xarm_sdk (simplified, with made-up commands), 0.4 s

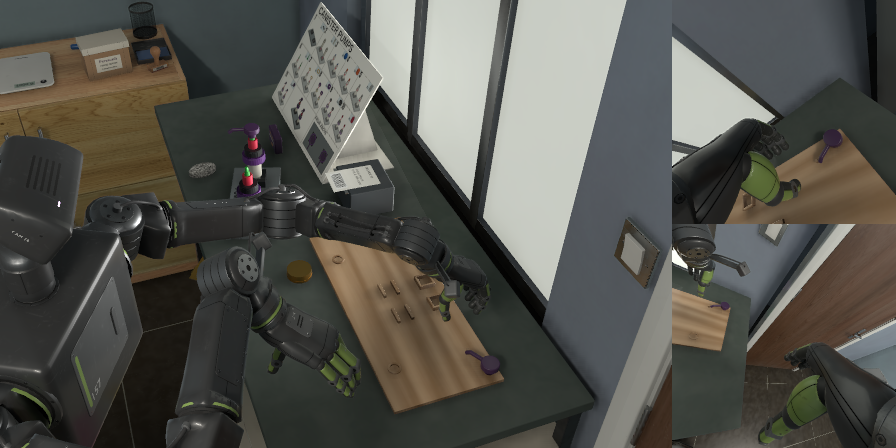R 427 -2 281, 0 0 -100, 100 0 0, 96, tips 15 -12 123, 21 106 124, 4 106 125, -13 107 122, -28 104 102. L 654 315 110, -1 0 -100, -87 -50 1, 45, tips 15 -16 124, 21 -77 125, 4 -77 125, -13 -77 122, -28 -79 109. Base. Camera 565 -705 1183, -11 75 -65, 99 15 0
right.set_servo_cartesian([426.8, -1.6, 280.5, -179.9, 0.1, 90.0])
right.set_gripper_position(850)
right.move_thumb(14.9, -12.0, 123.1)
right.move_index(21.1, 105.6, 124.2)
right.move_middle(3.9, 106.3, 125.3)
right.move_ring(-12.6, 106.7, 121.6)
right.move_little(-28.2, 104.4, 102.2)
left.set_servo_cartesian([654.3, 314.8, 109.8, 179.3, 0.1, -60.3])
left.set_gripper_position(403)
left.move_thumb(15.4, -16.3, 124.3)
left.move_index(21.0, -76.6, 125.2)
left.move_middle(3.7, -77.0, 125.4)
left.move_ring(-12.9, -77.0, 121.7)
left.move_little(-27.6, -79.3, 109.1)
base.move(0.0, 0.0, 0.0)

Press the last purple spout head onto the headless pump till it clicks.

right.set_servo_cartesian([427.1, -2.2, 280.4, -179.9, 0.1, 90.0])
left.set_servo_cartesian([712.6, 261.7, 73.6, 180.1, 0.2, -65.6])
left.set_gripper_position(405)
left.move_thumb(15.4, -16.1, 124.3)
left.move_index(21.0, -76.5, 125.2)
left.move_middle(3.7, -77.6, 125.3)
left.move_ring(-12.9, -76.8, 121.8)
left.move_little(-27.5, -78.7, 109.0)
base.move(-0.1, 0.0, 0.0)
